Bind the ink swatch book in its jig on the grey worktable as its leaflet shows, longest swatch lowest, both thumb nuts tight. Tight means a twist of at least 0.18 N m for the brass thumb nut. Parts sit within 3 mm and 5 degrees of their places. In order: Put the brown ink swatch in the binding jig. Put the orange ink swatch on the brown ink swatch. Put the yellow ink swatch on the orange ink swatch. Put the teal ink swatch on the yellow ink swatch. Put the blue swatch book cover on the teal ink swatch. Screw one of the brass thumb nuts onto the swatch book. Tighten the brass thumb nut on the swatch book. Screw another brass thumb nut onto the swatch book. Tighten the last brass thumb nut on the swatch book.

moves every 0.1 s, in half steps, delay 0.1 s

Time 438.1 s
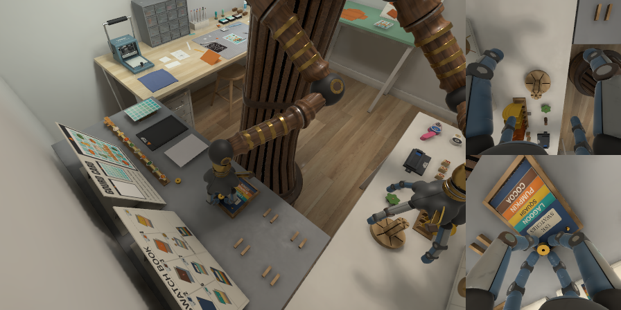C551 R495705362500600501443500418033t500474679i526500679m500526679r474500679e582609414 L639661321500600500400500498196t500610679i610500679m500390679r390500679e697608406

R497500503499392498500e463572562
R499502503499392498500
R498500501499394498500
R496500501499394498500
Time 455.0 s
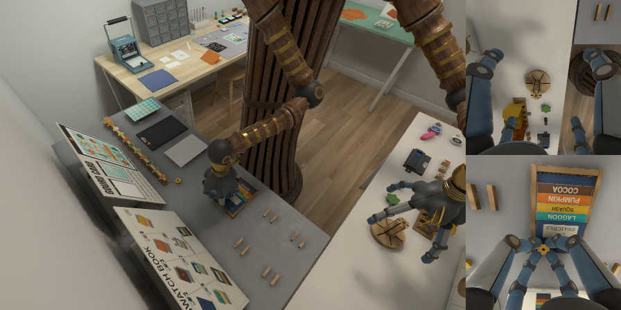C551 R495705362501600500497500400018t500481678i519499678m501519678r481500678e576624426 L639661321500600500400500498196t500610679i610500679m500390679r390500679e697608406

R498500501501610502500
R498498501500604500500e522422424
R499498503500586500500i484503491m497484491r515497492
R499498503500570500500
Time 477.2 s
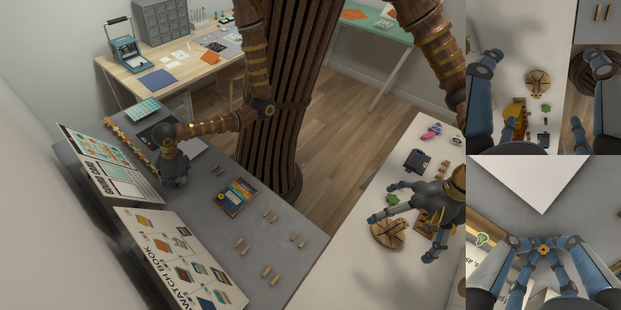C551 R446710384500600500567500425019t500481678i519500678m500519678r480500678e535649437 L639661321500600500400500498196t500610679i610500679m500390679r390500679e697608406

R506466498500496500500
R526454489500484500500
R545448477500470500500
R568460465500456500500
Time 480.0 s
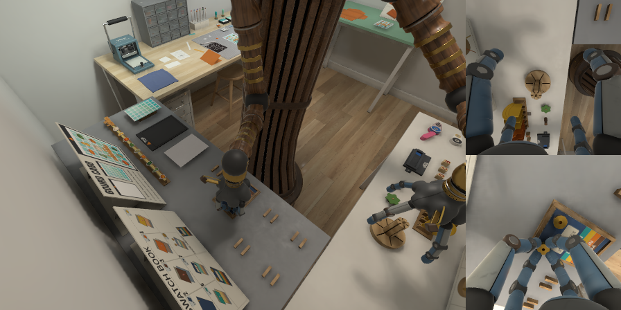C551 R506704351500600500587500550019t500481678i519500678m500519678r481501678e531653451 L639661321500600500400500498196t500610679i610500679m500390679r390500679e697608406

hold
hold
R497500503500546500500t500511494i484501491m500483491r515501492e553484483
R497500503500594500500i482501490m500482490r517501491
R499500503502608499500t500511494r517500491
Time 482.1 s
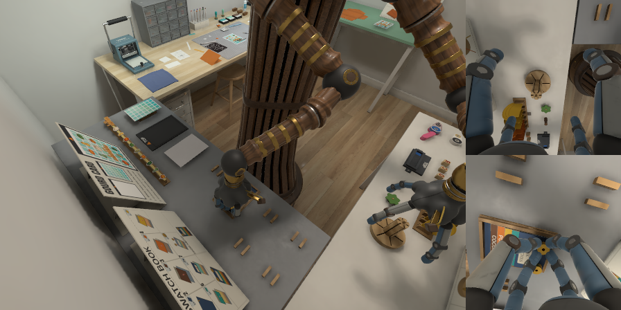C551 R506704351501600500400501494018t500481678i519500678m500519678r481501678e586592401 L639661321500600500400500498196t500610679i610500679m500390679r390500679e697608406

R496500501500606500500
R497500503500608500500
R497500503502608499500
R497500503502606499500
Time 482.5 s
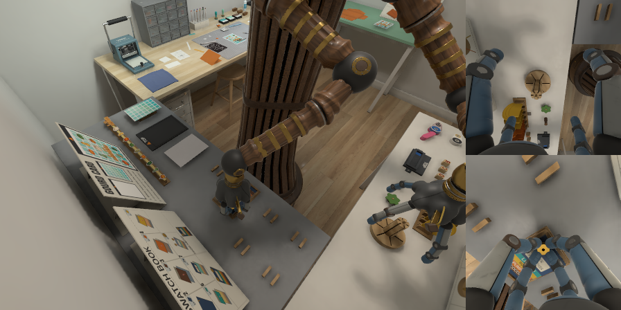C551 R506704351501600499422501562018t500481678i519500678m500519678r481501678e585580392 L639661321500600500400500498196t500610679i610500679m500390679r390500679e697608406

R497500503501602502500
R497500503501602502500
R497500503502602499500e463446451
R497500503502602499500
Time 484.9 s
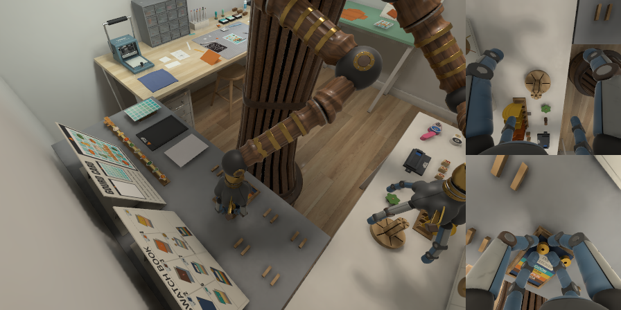C551 R506704351500600500424500565033t500474679i526500679m500526679r474500679e585580392 L639661321500600500400500498196t500610679i610500679m500390679r390500679e697608406

R499500503499394498500
R498500501499392498500e504564545
R498500501497392499500
R499500503497394499500
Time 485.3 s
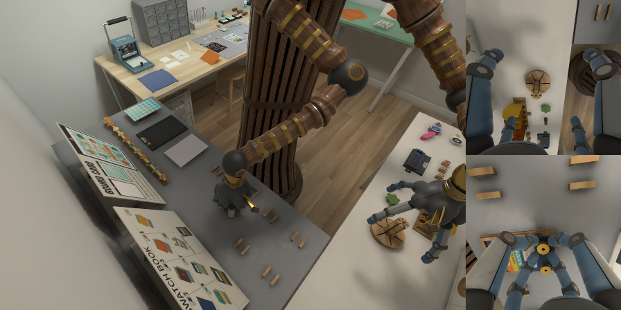C551 R506704351500600500400500498033t500474679i526500679m500526679r474500679e587591401 L639661321500600500400500498196t500610679i610500679m500390679r390500679e697608406

R497500503499394498500
R496500501499392498500e481568547
R496500501499392498500
R498500501500394500500
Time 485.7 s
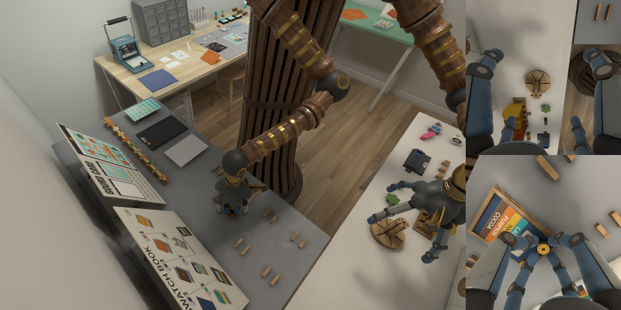C551 R506704351500600500435500424033t500474679i526500679m500526679r474500679e585606413 L639661321500600500400500498196t500610679i610500679m500390679r390500679e697608406

R499502503500394500500
R499500503499392498500e459568551
R497500503499392498500
R496500501499392498500
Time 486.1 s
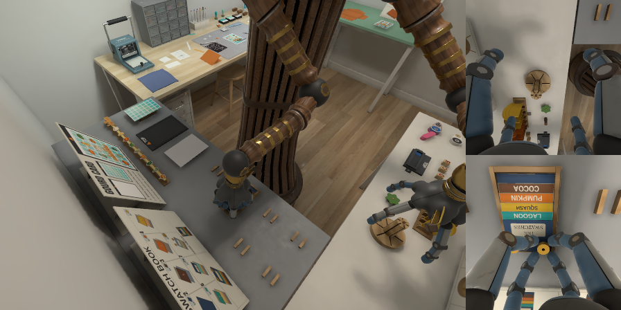C551 R506704351500600500513501401033t500474679i526500679m500526679r474500679e577622426 L639661321500600500400500498196t500610679i610500679m500390679r390500679e697608406

R496500501499392498500e438564546
R499500503499394498500
R499500503499394496500
R497500503499392496500e414556539
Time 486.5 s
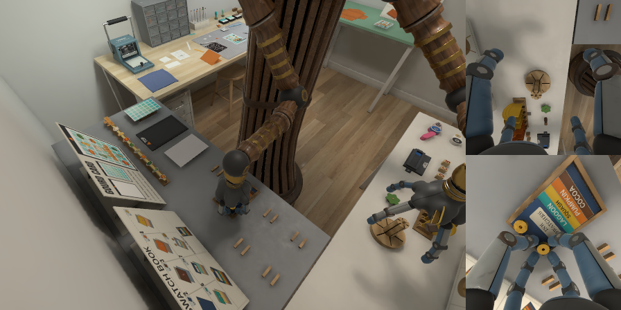C551 R506704351500600500582501443033t500474679i526500679m500526679r474500679e564637438 L639661321500600500400500498196t500610679i610500679m500390679r390500679e697608406

R496500501499392498500
R498500501499394498500t500505500i495500500m500495500r505500500e405546530
R497500503499394498500
R499498503499414498500t500505500i495500500m500495500r506500500e418528519
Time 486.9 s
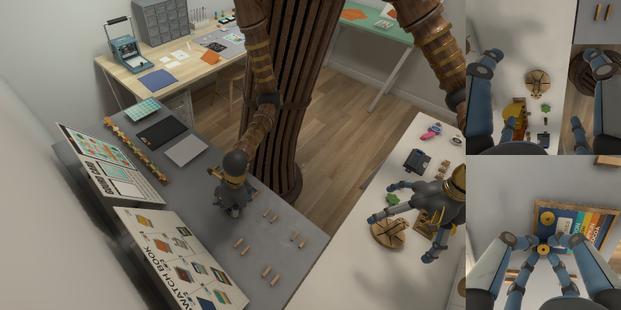C551 R506704351499600500597500523029t500476679i524500679m500524679r475500679e543649447 L639661321500600500400500498196t500610679i610500679m500390679r390500679e697608406

R497498503499458496500t500505500i495500500m500495500r506500500
R497500503499490496500t500502500i498500500m501500500r505500500
Rt500504498i494500497m501493497r507500496
Rt500508495i487499492m501487492r514500491
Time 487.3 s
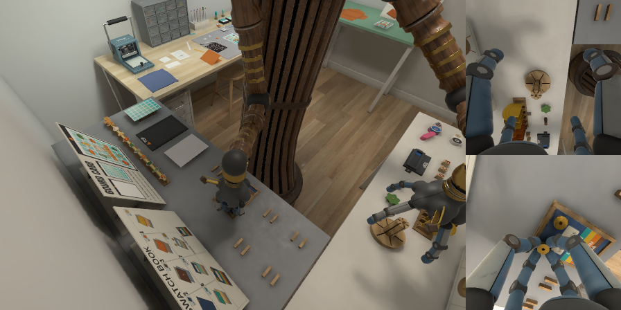C551 R506704351500600500586500551023t500479680i521500680m500522680r479500681e532653451 L639661321500600500400500498196t500610679i610500679m500390679r390500679e697608406

R499502503500522500500t500512493i482500489m500481489r518500488
R498500501500566500500
R499498503500598500500t500510494i484501491m499484491r517499491e599464467
R499498503500608500500m498484491r516498491
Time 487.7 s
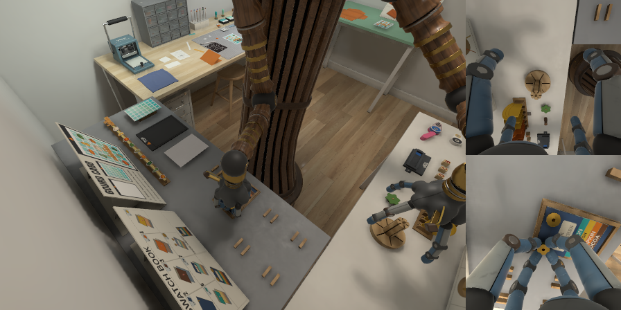C551 R506705351501600500598499519019t500481678i519499678m501520678r481502678e538651449 L639661321500600500400500498196t500610679i610500679m500390679r390500679e697608406

R499498503500608500500i484502491r516497491e597448457
R498498501501608502500m497484491
R498498501501608502500
R496498501501608502500e576436445
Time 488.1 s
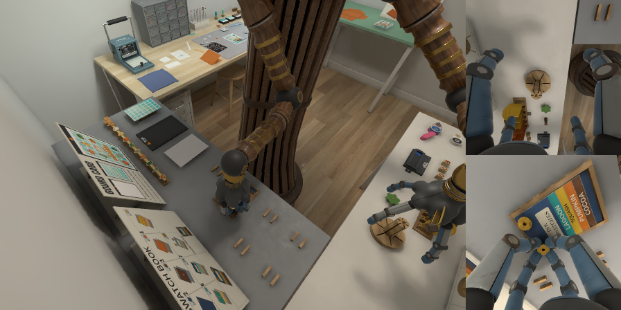C551 R506705351501600500580499440019t500481678i519499678m501519678r481501678e560640440 L639661321500600500400500498196t500610679i610500679m500390679r390500679e697608406

R497498503503608501500
R499498503503608501500i484503491r516497491
R498498501501608502500e552428443
R496498501501608502500
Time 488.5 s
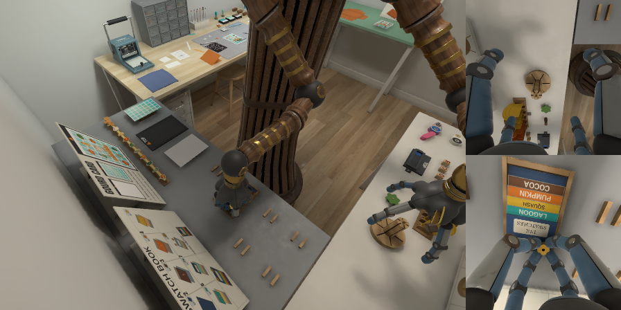C551 R506705351501600500508500400019t500481678i519499678m501519678r481501678e575625428 L639661320500600500400500498196t500610679i610500679m500390679r390500679e697608406

R497498503501608502500
R499498503501608502500
R497498503500608500500e523424439
R496498501500606500500i484504491m496485492r516497491
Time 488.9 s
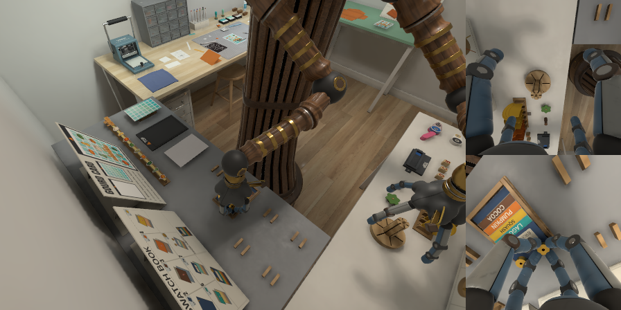C551 R506705351501600500424500435019t500481678i519499678m501519678r481501678e585605412 L639661321500600500400500498196t500610679i610500679m500390679r390500679e697608406

R498498501502606499500
R499498503502608499500
R499498503501608502500
R497498503501608502500e495432444
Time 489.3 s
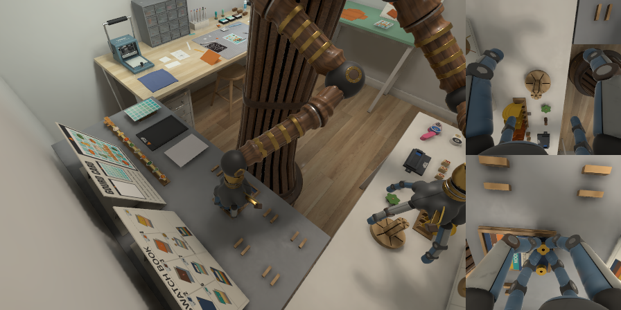C551 R506705351501600500400501502019t500480678i519500678m500519678r481500678e586593402 L639661321500600500400500498196t500610679i610500679m500390679r390500679e697608406

R497498503500608500500
R499498503502608499500
R499498503502606499500
R496498501500604500500
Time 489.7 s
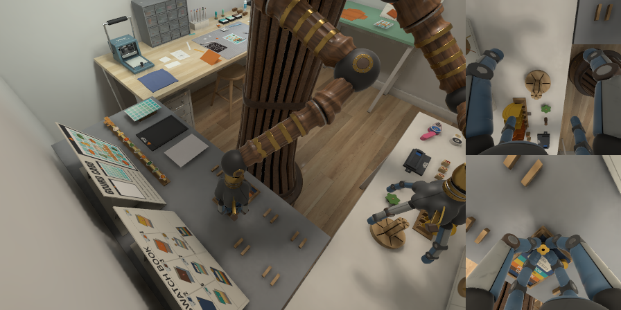C551 R506705351501600500435501576019t500480678i519500678m500519678r480500678e584578391 L639661321500600500400500498196t500610679i610500679m500390679r390500679e697608406

R499498503500602500500e472442453
R499498503502602499500
R498498501502602499500
R498498501501602502500
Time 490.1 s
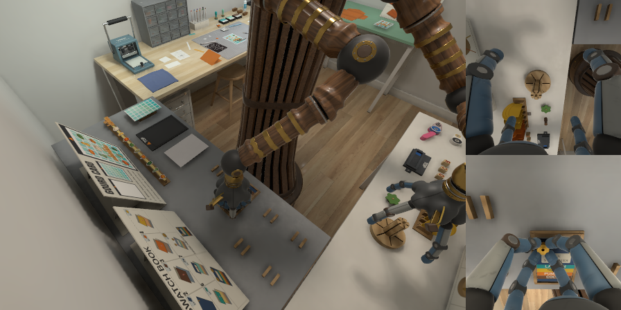C551 R506705351501600500509500600019t500480678i519501678m499519678r480500678e578566380 L639661321500600500400500498196t500610679i610500679m500390679r390500679e697608406

R499498503501592502500t500507497i489502495m499489495r512498494
R498498501500554500500t500502499i497500498m500497498r504500498
Rt500499500i501500500m500501500r499500500
Rt500498500i501500500r499500500
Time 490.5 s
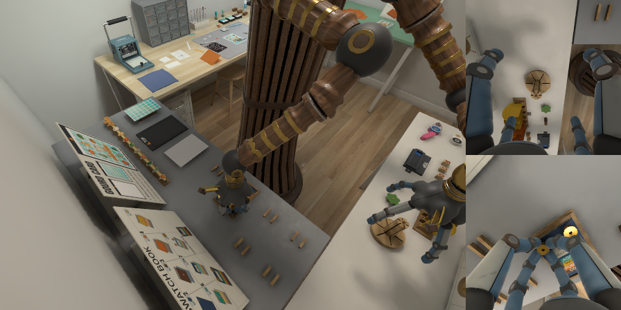C551 R506705351500600500559500581021t500480678i520501678m499520678r479500679e572557374 L639661321500600500400500498196t500610679i610500679m500390679r390500679e697608406

R499498503500500500500t500498500i502500500m500501500r498499500
Rt500497500i502500500m500502500r498499500
Ri503500499m500502499r497500499
Rr498500500
Rt500499500i503500500m500503500r498500500
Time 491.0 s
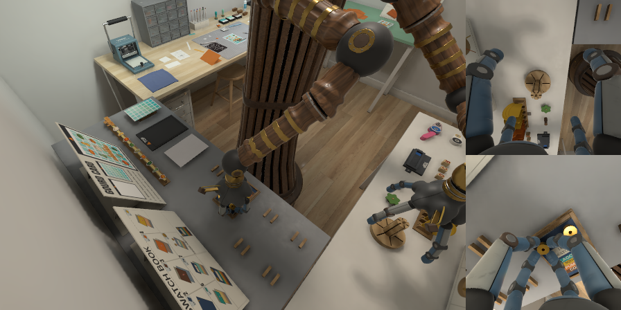C551 R506705351500600500559500581027t500476678i523501678m499523678r476500678e572557374 L639661321500600500400500498196t500610679i610500679m500390679r390500679e697608406

Rt500498500
R497500503500490500500i502500501r499500500
R497500503500452500500t500498501r499500500
R498500501500414500500e525540527
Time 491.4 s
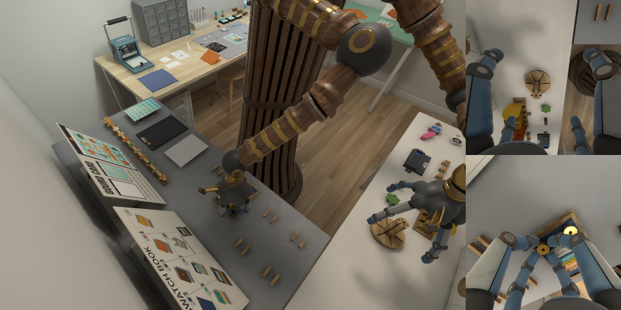C551 R506705351500600500556500583031t500475678i525501678m499525678r475500679e572557374 L639661321500600500400500498196t500610679i610500679m500390679r390500679e697608406

R501500502500398500500m501501501
R499500503499398498500
R497500503499398498500
R496500501498398501500
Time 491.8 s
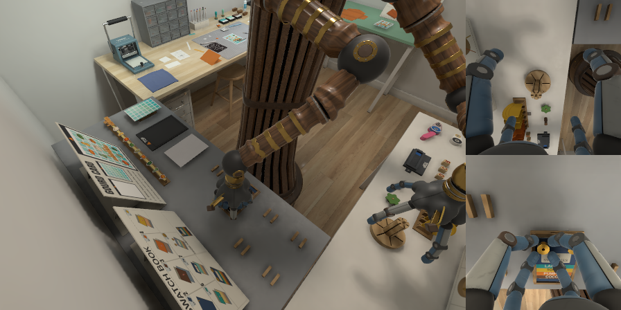C551 R506705351500600500487500599033t500473679i525501678m500526679r474500679e579567382 L640661321500600500400500498196t500610679i610500679m500390679r390500679e697608406

R498500501498396501500i501499501e520558544
R499500503499394498500
R499500503499392498500
R497500503497392499500
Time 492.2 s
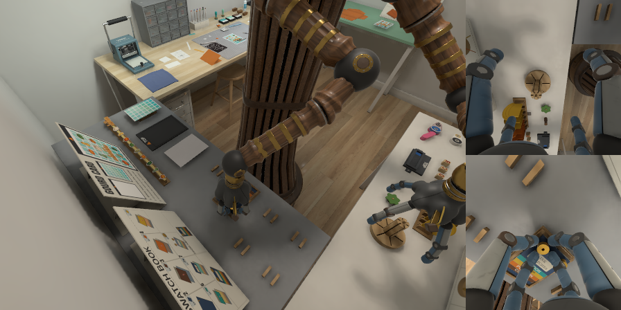C551 R506705351500600500419500559033t500473679i526500679m500526679r474500679e585580393 L639661321500600500400500498196t500610679i610500679m500390679r390500679e697608406

R496500501497394499500e502564548
R496500501500394500500
R499500503500392500500
R499500503499392498500
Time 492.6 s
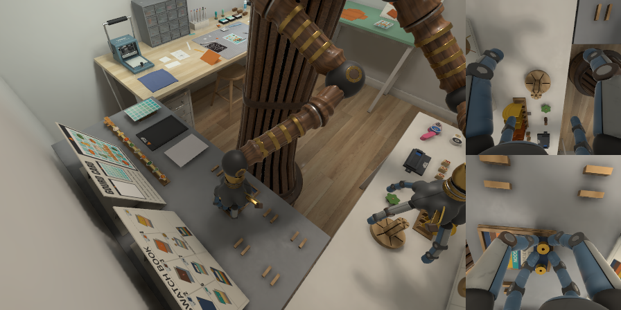C551 R506705351500600500402500479033t500473679i526500679m500526679r474500679e586595405 L639661321500600500400500498196t500610679i610500679m500390679r390500679e697608406

R498500501499394498500e483568548
R498500501497394499500
R497500503499392498500
R497500503499392498500e463568550
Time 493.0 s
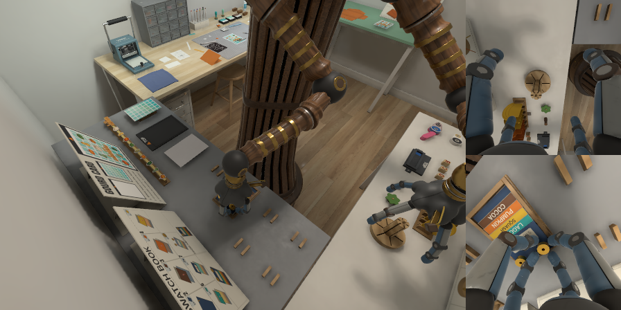C551 R506705351500600500450500414033t500473679i526500679m500526679r474500679e583611417 L639661321500600500400500498196t500610679i610500679m500390679r390500679e697608406

R496500501499392498500
R498500501499394498500
R499500503499394498500
R499500503497392499500e437564548
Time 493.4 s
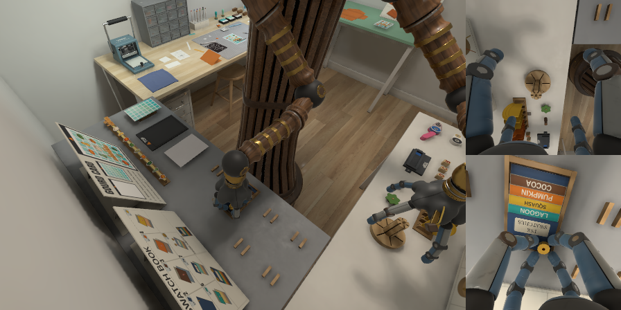C551 R506704351500600500531500405033t500473679i526500679m500526679r474500679e574627430 L639661321500600500400500498196t500610679i610500679m500390679r390500679e697608406

R497500503497392499500
R496500501499394498500
R496500501499394498500e415552535
R499502503499392498500t500502500i498500500m500498500r501500501
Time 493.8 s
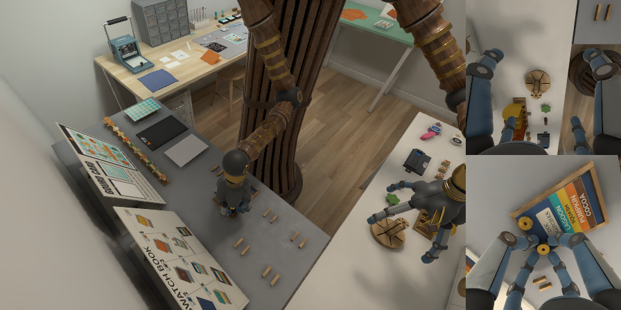C551 R506704351500600500591500459033t500473679i526500679m500526679r474500679e558642442 L639661321500600500400500498196t500610679i610500679m500390679r390500679e697608406

R499500503499392498500t500505500i494500500m500494500r504500501e403544531
R497500503499396498500t500505500r505500500
R497500503499430498500t500505500i494500500m500494500r506500500
Rt500506499i494500499m500494499r507500499
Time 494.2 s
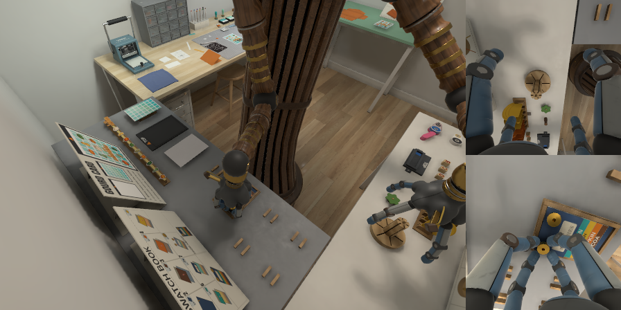C551 R506705351499600500592501540026t500477679i523500679m500522679r477500680e536651450 L639661321500600500400500498196t500610679i610500679m500390679r390500679e697608406

Rt500503498i495500497m500494497r506500497
Rt500507495i489500493m500488493r512500493
R499500503499504498500t500511493i483501489m499482489r517500489
R498498501499538498500t500510494i484501491m499485491r515500491e543486484
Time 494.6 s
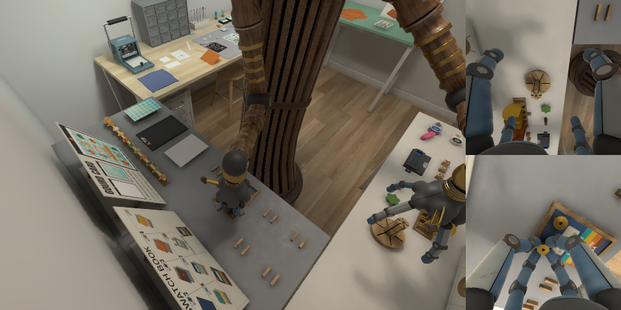C551 R506705351500600500587500550021t500480679i520499679m501520679r479500679e533653451 L639661321500600500400500498196t500610679i610500679m500390679r390500679e697608406

R496498501500582500500t500507496i489501494m499489494r511501494
R499498503500604500500t500508496i487500493m500487493r513501493e602458464
R499498503501608502500t500509496i486500493m500485492r515500492
R498498501501608502500t500510495i484500491m500483490r517500491e593446452
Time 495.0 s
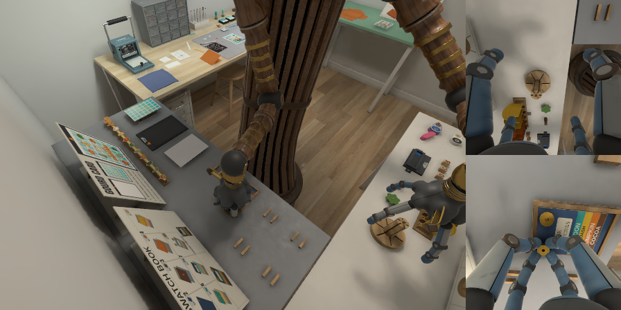C551 R506705351501600500600499500020t500481678i519500678m500520679r480500678e548647446 L639661321500600500400500498196t500610679i610500679m500390679r390500679e697608406

R496498501501608502500
R498498501501608502500
R498498501501608502500e571432445
R498498501501608502500
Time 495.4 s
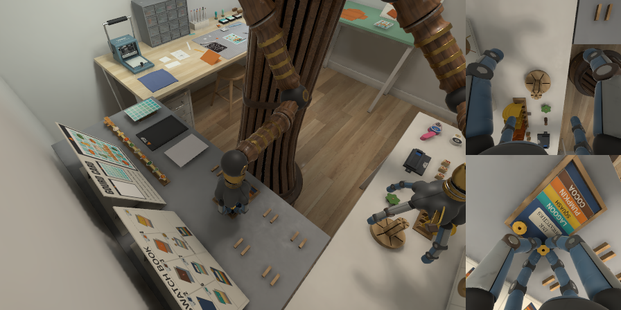C551 R506705351501600500559499419019t500481678i519500678m500519678r480500678e571631433 L639661321500600500400500498196t500610679i610500679m500390679r390500679e697608406

R498498501502608499500
R496498501500608500500
R497498503501608502500e542426440
R497498503503608501500
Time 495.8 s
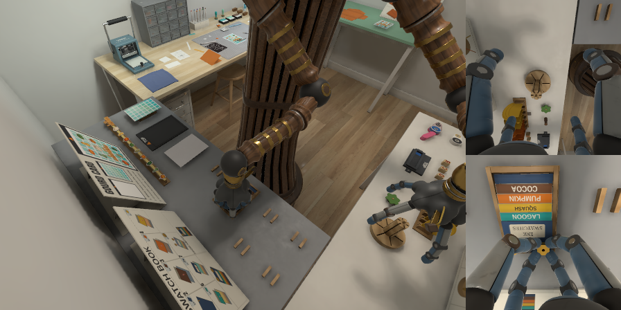C551 R506705351501600499490500401019t500481678i519500678m500519678r480499678e579619423 L639661321500600500400500498196t500610679i610500679m500390679r390500679e697608406

R498498501503608501500
R498498501501606502500
R497498503500606500500e514428444
R497498503500608500500i484500491m500484492r516501491
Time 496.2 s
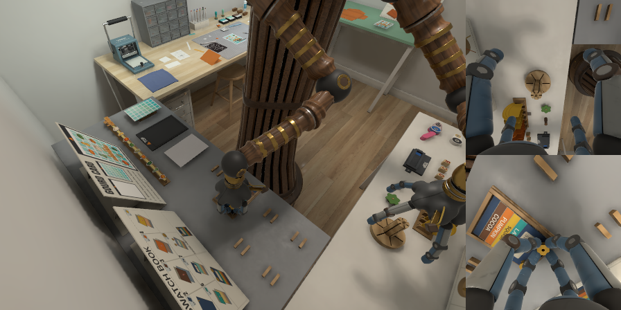C551 R506705351501600500414501450019t500481678i519500678m500519678r480499678e586599407 L639661321500600500400500498196t500610679i610500679m500390679r390500679e697608406

R497498503501608502500
R499498503501608502500
R499496503500608500500e490432442
R497498503500608500500
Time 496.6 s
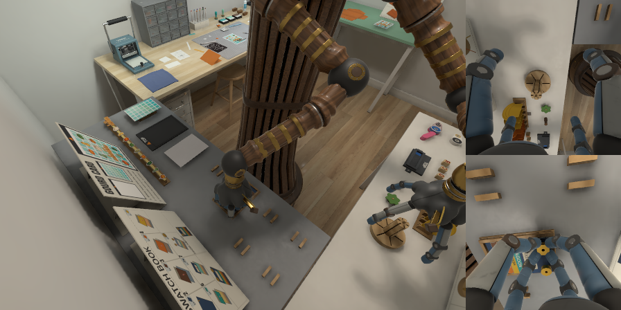C551 R506705351500600500402500521019t500480678i519499678m500519678r480499678e586588398 L639661321500600500400500498196t500610679i610500679m500390679r390500679e697608406

R499498503502608499500
R499498503502604499500
R499498503500602500500
R499498503500602500500e470442453
